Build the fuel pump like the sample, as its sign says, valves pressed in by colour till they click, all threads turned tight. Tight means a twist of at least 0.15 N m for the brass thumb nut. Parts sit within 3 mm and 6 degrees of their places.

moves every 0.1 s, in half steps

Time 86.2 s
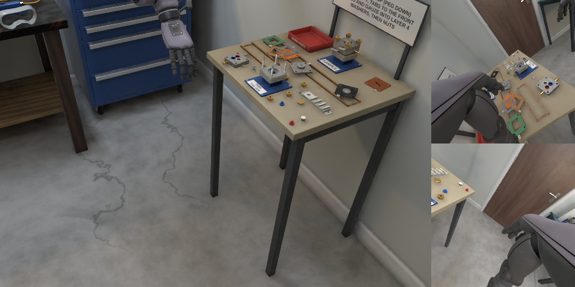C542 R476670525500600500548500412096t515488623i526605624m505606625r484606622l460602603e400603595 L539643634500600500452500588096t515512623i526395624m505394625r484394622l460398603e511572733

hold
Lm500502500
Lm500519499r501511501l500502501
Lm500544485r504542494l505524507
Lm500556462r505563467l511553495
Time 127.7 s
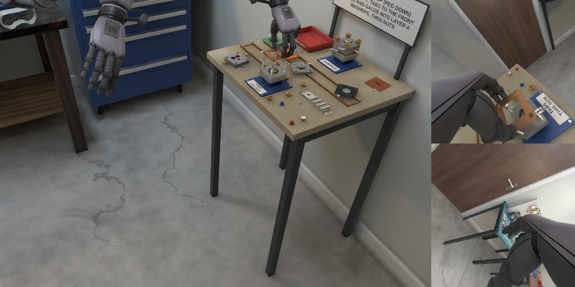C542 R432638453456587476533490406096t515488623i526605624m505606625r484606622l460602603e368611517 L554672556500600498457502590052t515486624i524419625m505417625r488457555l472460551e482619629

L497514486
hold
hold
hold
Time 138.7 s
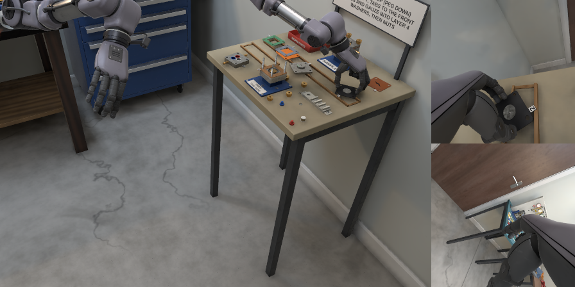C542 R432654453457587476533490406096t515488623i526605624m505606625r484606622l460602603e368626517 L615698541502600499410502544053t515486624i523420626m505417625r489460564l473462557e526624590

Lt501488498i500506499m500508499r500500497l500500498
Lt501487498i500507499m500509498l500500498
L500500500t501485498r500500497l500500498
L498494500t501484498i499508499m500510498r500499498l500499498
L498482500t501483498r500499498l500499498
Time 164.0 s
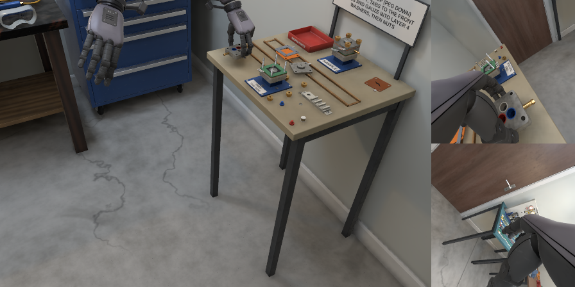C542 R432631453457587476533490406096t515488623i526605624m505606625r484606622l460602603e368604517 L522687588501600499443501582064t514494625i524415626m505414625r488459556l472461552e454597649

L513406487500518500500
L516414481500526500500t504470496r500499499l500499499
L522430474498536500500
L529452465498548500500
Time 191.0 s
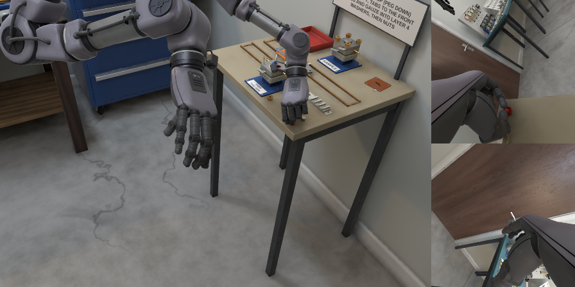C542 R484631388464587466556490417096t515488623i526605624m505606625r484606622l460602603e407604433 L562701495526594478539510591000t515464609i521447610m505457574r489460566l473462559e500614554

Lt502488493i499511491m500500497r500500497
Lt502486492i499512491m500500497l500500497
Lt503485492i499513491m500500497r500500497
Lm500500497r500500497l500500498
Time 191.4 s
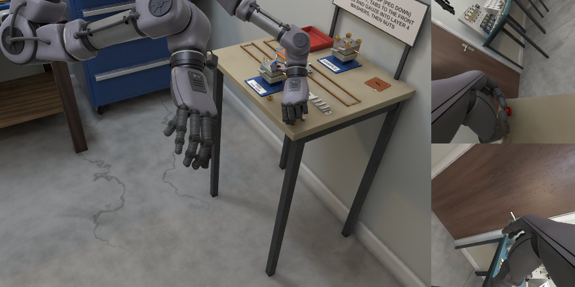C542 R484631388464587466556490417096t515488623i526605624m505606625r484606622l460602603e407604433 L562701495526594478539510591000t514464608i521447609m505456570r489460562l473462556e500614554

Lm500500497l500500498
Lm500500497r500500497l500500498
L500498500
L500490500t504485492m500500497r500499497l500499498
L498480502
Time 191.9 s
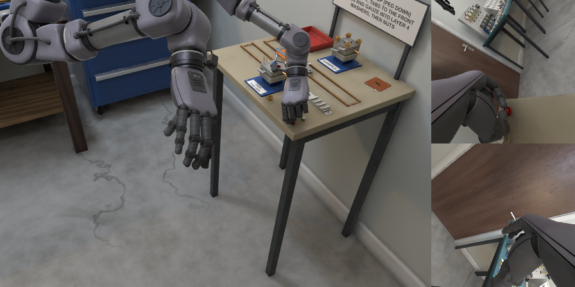C542 R484631388464587466556490417096t515488623i526605624m505606625r484606622l460602603e407604433 L562700495526594478539510591000t514464609i521447610m505456567r489460559l473462554e499614554

L497466508500502500500m500500497r500499498l500499498
L498450522500504500500
L496434545500508500500
L493428565500512500500m500499499r500499499l500499499
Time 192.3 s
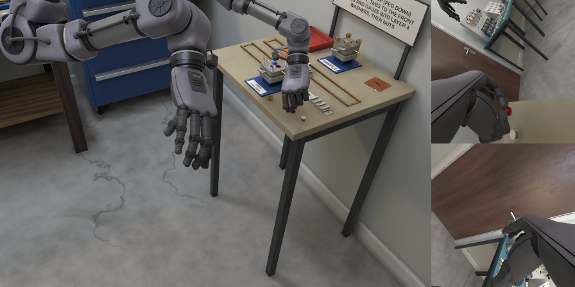C542 R484631388464587466556490417096t515488623i526605624m505606625r484606622l460602603e407603433 L561690500526594478542510590000t514464609i521447610m505456564r488459557l473461552e495613561

L491432581500514500500
L491442587500516500500
L490460595500518500500
L491480603500518502500
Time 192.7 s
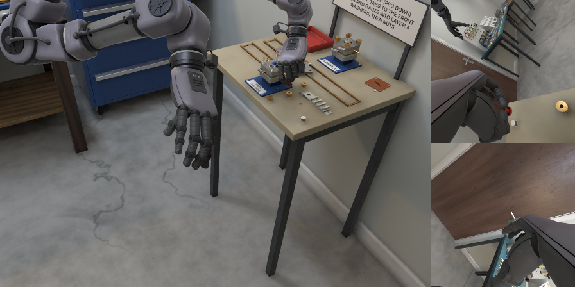C542 R484631388464587466556490417096t515488623i526605624m505606625r484606622l460602603e407603433 L559678518524594475552509585000t514464609i521447610m505455563r488458556l472460551e495608583

L491494607498518502500
L489498609498520500500
L489500605500520500500
L490500595500518500500
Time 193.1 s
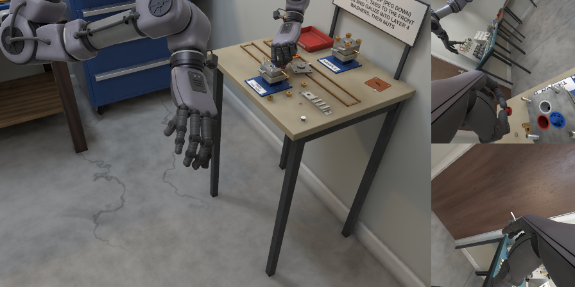C542 R484631388464587466556490417096t515488623i526605624m505606625r484606622l460602603e407603433 L556677540520594472563510577000t514464609i521447610m505455563r488458556l472460551e502596605

L494500571500512500500
L496502543500508502500
L498502520
hold
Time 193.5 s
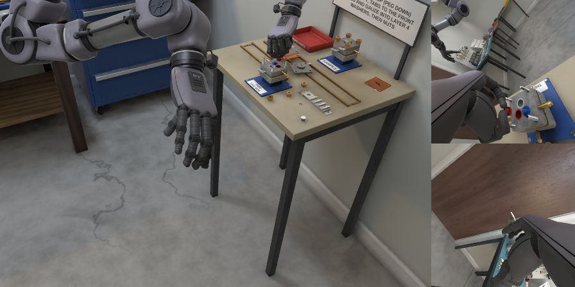C542 R484631388464587466556490417096t515488623i526605624m505606625r484606622l460602603e407604433 L555677551517594470568510572000t514464609i521447610m505455563r488458556l472460551e505590612

hold
hold
hold
Lt504484491i499513492r500499500l500499499
L500504498
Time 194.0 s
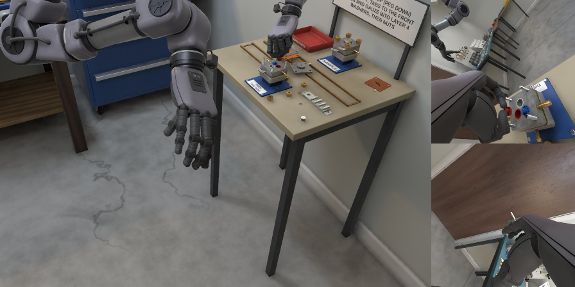C542 R484631388464587466556490417096t515488623i526605624m505606625r484606622l460602603e407604433 L555677551517594471568510572000t515464609i521447610m505455563r488458556l472460551e506590612

L500512498
L500520498
L500524500
L500522500
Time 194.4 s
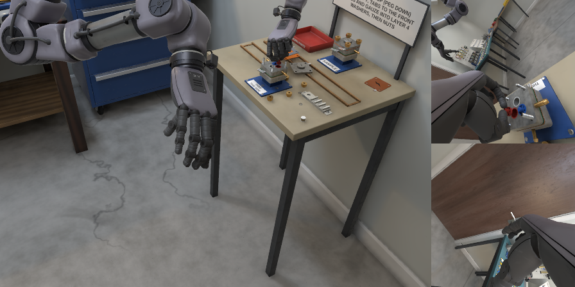C542 R484631388464587466556490417096t515488623i526605624m505606625r484606622l460602603e407604433 L555680551517594470568510572000t515463609i521447610m505455563r488457556l472459550e505593609

L502514500
L500506498
hold
hold
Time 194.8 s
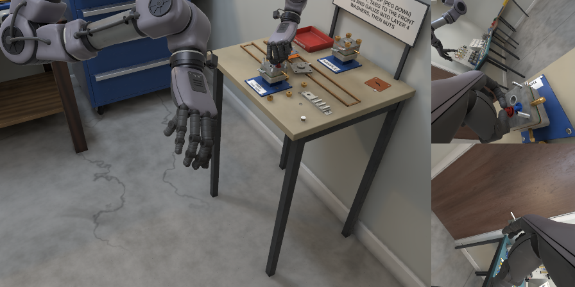C542 R484631388464587466556490417096t515488623i526605624m505606625r484606622l460602603e407604433 L555683551517594470568510572000t515463609i521447610m505455563r488457556l472459550e505594607

hold
L502502502
L502504502
hold
L500504500
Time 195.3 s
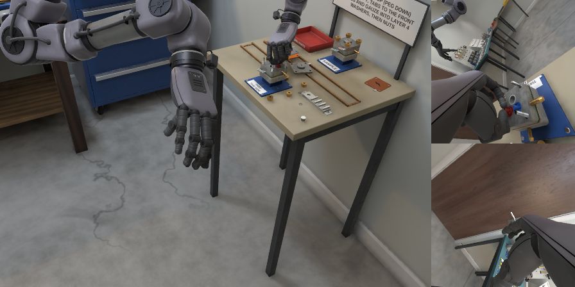C542 R484631388464587466556490417096t515488623i526605624m505606625r484606622l460602603e407604433 L555683551517594470568510572000t515463609i521447610m505455563r488457556l472459550e505594607

L500504500
L500504500
L500504500
L500506500
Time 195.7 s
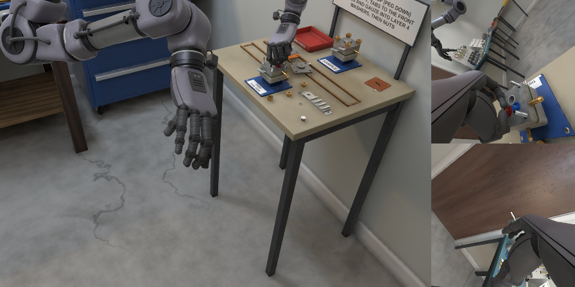C542 R484631388464587466556490417096t515488623i526605624m505606625r484606622l460602603e407604433 L555684551517594471568510572000t515463609i521447611m505455563r488457556l472459550e505595606

L500508498
L500508498
L500510500
L498508500
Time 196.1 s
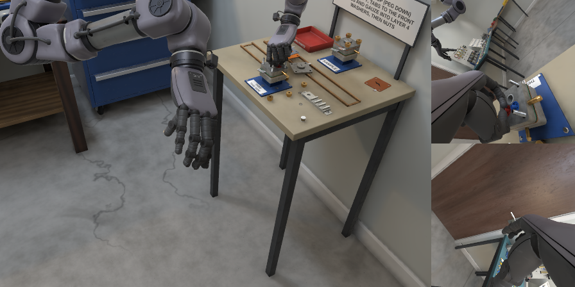C542 R484631388464587466556490417096t515488623i526605624m505606625r484606622l460602603e407604433 L555685551517594471568510572000t515463608i521447611m505455563r488457556l472459550e505596605

hold
hold
L500506500t502492496i499508496
Lt500500501i500501500
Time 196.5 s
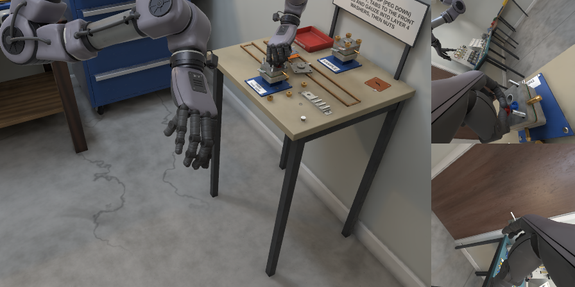C542 R484631388464587466556490417096t515488623i526605624m505606625r484606622l460602603e407604433 L555685551517594471568510572000t515463608i521447611m505455563r488457556l472459550e505596605

Lt500501500i500499500
hold
L500504500500500498500t500502500i500498500
Lt500502500
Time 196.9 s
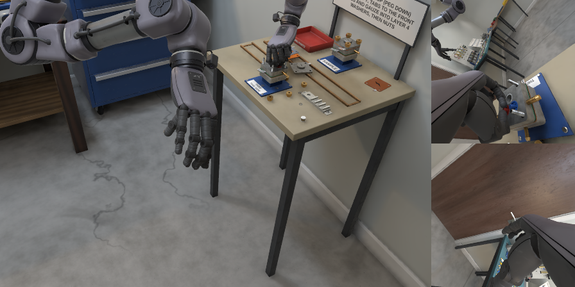C542 R484631388464587466556490417096t515488623i526605624m505606625r484606622l460602603e407604433 L555685551517594471568510572000t514464608i521446610m505455563r488457556l472459550e505596605

Lt500506500i500493501m500500501
Lt501506500i501489501m500501505r500502504l500501504
Lt501504500i501489500m500502507r500503506l501503505
Li501491500m500501507r500503507l500501505
